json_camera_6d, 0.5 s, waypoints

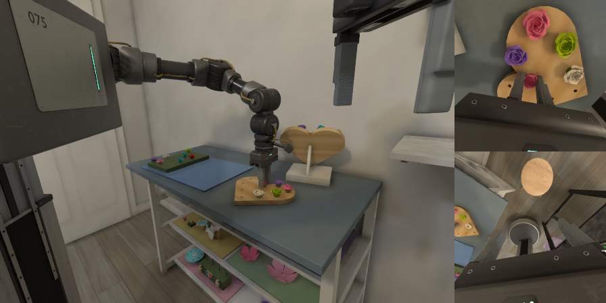R 153 -57 219, 5 96 26, 4 26 -97, 110. L 133 110 764, 4 97 26, -67 22 -71, 23. Camera 345, -5 -97 -26
{"right": {"position": [0.153, -0.057, 0.219], "rotation": [0.998, -0.057, 0.030, 0.044, 0.256, -0.966], "gripper": 0.110}, "left": {"position": [0.133, 0.110, 0.764], "rotation": [0.740, 0.141, -0.657, -0.671, 0.219, -0.708], "gripper": 0.023}}

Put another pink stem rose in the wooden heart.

{"right": {"position": [0.153, -0.057, 0.219], "rotation": [0.998, -0.056, 0.029, 0.042, 0.256, -0.966], "gripper": 0.110}, "left": {"position": [0.132, 0.110, 0.764], "rotation": [0.740, 0.141, -0.658, -0.671, 0.219, -0.708], "gripper": 0.036}}
